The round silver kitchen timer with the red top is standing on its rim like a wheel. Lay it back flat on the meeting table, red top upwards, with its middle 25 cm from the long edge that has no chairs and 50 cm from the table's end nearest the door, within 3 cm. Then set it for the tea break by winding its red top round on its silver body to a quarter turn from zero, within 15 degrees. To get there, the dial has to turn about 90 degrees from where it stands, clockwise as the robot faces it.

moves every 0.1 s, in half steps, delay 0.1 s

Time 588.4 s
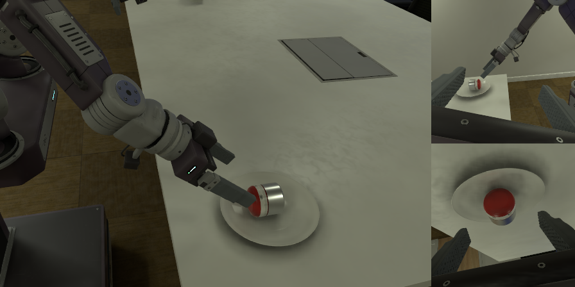C538 R519611370569569520473499596102e423524375 L455565481525507403408532479110e397529509

R516522504497502506500
R506508501
hold
hold
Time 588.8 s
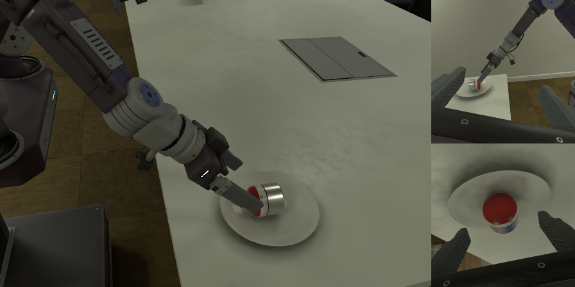C538 R520613370568571519474500596102e426526375 L455565481525507403408532479110e397529509

hold
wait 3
R496498499
hold
hold
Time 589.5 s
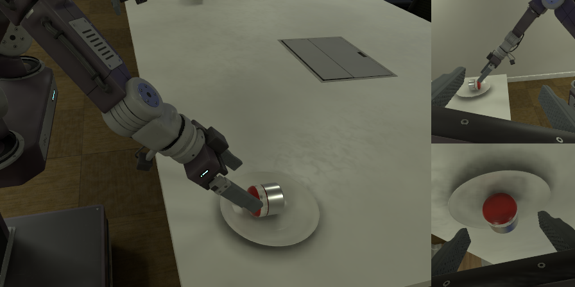C538 R520613370568571519474500596102e426526375 L455565481525507403408532479110e397529509

R502500500
R512512504
R525528507500500500490
R533536508
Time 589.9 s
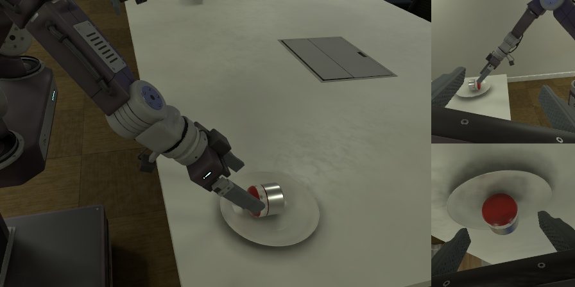C538 R523616371568571519474500596097e429528374 L455565481525507403408532479110e397529509

R535538507500502500487
R531534508
R527530508
R522522505498500498500
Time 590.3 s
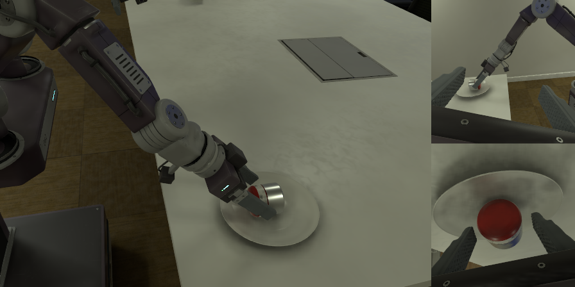C538 R531625373568571518474500597084e437534374 L455565481525507403408532479110e397529509

R516516504
R508508503
R502502500
hold
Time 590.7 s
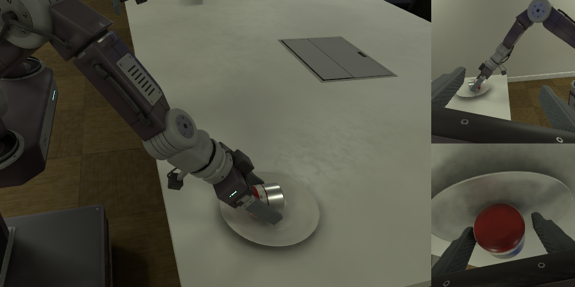C538 R532627374568571518474500597084e440537374 L455565481525507403408532479110e397529509

R498496500500500500460
R498498500500500500460
R498498500500500500460
R498498500500500500490
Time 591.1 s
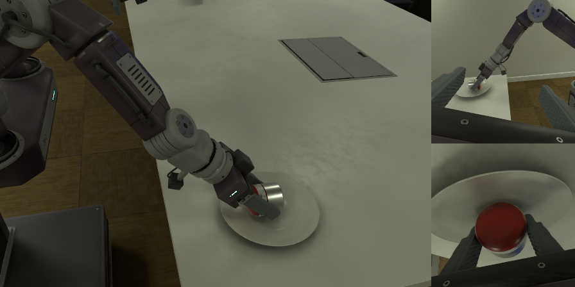C538 R532627373568571518474500597061e439537374 L455565481525507403408532479110e397529509

R498498500500500500490
R498498500500500500490
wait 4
R500480502498498500500
R499462506492494499500
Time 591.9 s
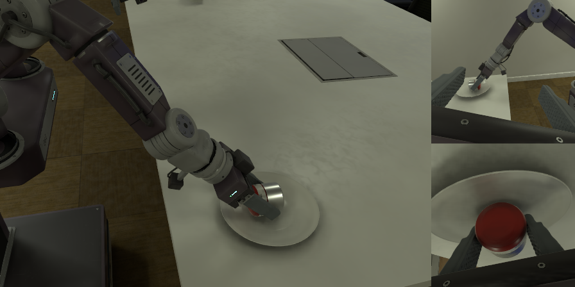C538 R533625374568571518473501596061e439536374 L455565481525507403408532479110e397529509

R497454510484486496500
R496458512478480495500
R498464512476478495500
R498470512478480495500
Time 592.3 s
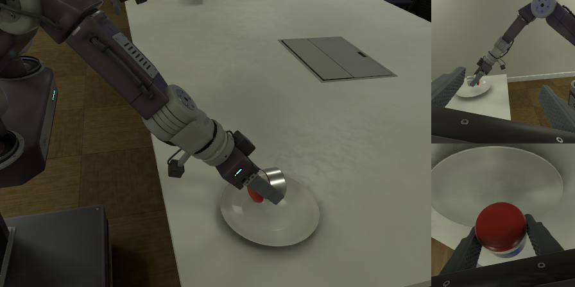C538 R532617376568572516460517590061e435532377 L455565481525507403408532479110e397529509

R499480508
R497492504496496499500
hold
hold
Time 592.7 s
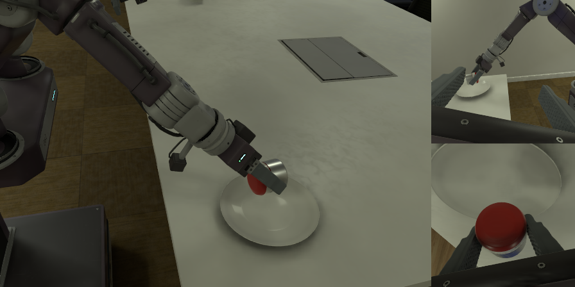C538 R532615377568572516457521588061e434531378 L455565481525507403408532479110e397529509

R497486510490490499500
R497472522476478495500
R495466536467470494500
R494468546462464495500
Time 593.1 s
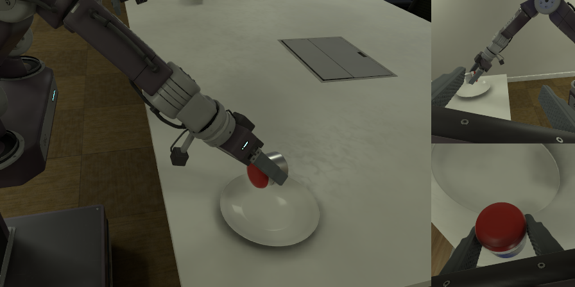C538 R532610383567573514444538574061e432529381 L455565481525507403408532479110e397529509

R495472552458462495500
R497478556458460495500
R496484560458460495500
R496490560460460495500
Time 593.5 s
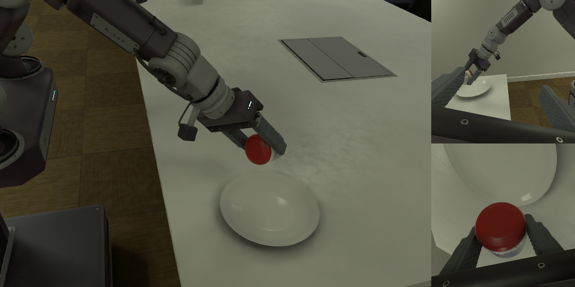C538 R531607393566574511430556544061e430527387 L455565481525507403408532479110e397529509

R494494560461460493500
R494496562458458495500
R496496562458458495500
R496496560458458495500
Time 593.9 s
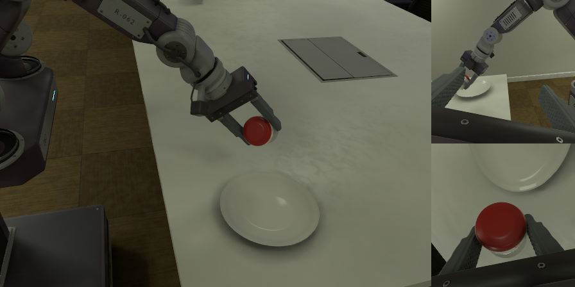C538 R531606406566574508425566502061e429527393 L455565481525507403408532479110e397529509

R494498560458458495500
R494498562458460495500
R494498562460460495500
R496498560460460495500
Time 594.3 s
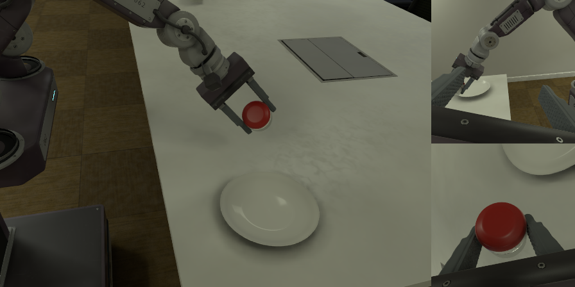C538 R530606420567574506434563459061e429528400 L455565481525507403408532479110e397529509

R496500558458458495500
R494504560458458495500
R494510560458460497500
R495514556458460497500
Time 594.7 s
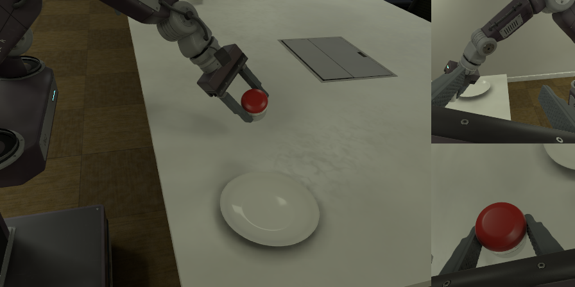C538 R530608433568573503454546424061e431531407 L455565481525507403408532479110e397529509

R497522552458460495500
R496530546458462495500
R497536540460464497500
R498538530464466497500
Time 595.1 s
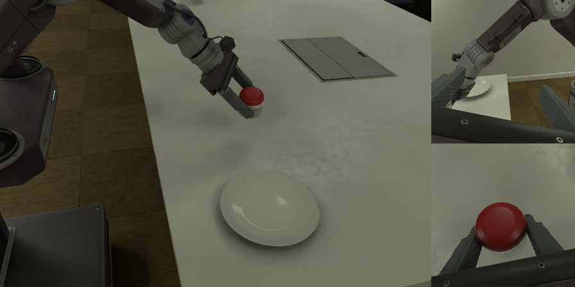C538 R529614443570572499480519404061e433536414 L455565481525507403408532479110e397529509

R497538522468470498500
R496536514474476497500
R497538510486486498500
R497536506
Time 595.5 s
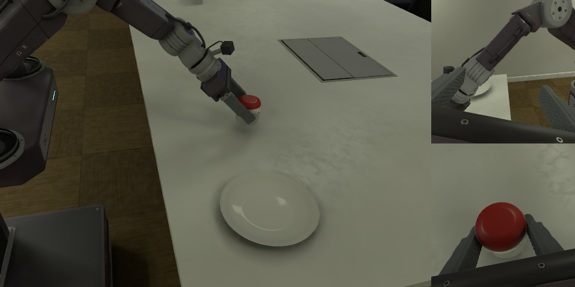C538 R529623447571571498497500400061e436541418 L455565481525507403408532479110e397529509

R498520502
hold
R498498498500500500500
hold
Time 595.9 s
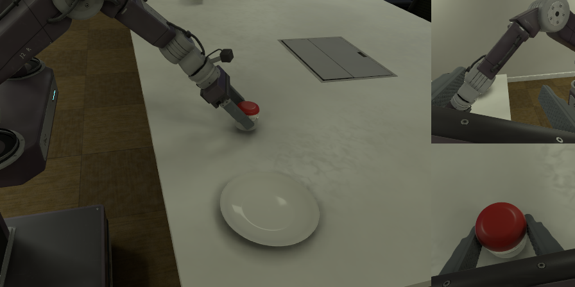C538 R529626447571571499497500400061e437542419 L455565481525507403408532479110e397529509

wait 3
R498496498
R499496496
hold
hold
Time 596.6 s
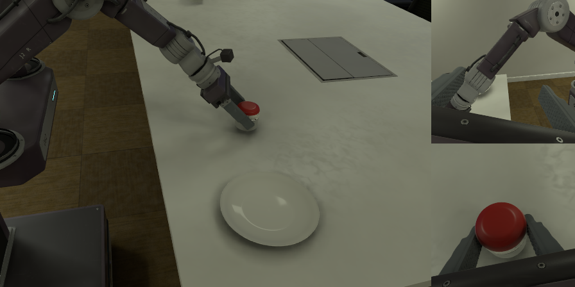C538 R529626447571571498497500400061e437542419 L455565481525507403408532479110e397529509

hold
R498500500
R498504500
R498508498
R496508497
R496510497
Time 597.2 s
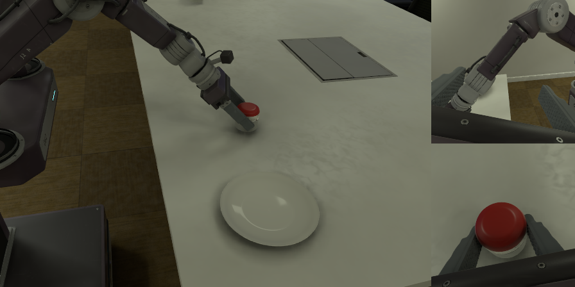C538 R529628447571571498497500400061e437543419 L455565481525507403408532479110e397529509

R498510498
R498510498
R498498498
hold
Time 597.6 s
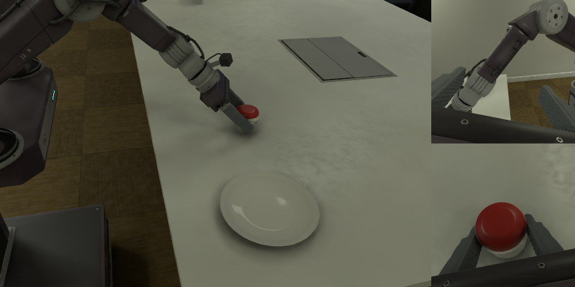C538 R529629447571570498497500400061e438543420 L455564481525507403408532479110e397529509

hold
hold
hold
hold
